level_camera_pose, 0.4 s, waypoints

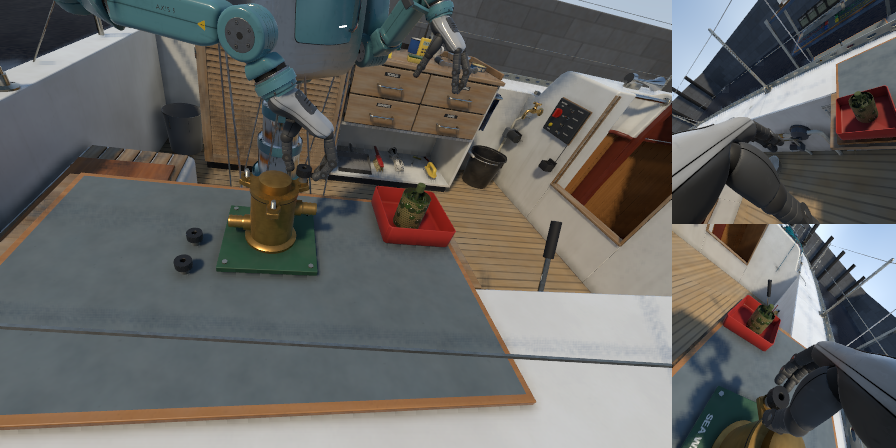R -3 292 503, -2 100 -1, 99 1 -16, 35, tips 15 21 125, 24 71 125, 6 71 125. L 297 179 854, 0 100 0, -74 0 67, 96, tips 15 12 123, 21 -106 124, 4 -106 125. Base. Camera 464, 12 63 77, 98 -19 0
R499573376498600499599501484035t500500500i500500500m500500500 L574545464500600500426500567096t500500500i500500500m500500500 B500500500

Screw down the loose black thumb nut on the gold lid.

R499573375500600499579501561035t500501500i500499500
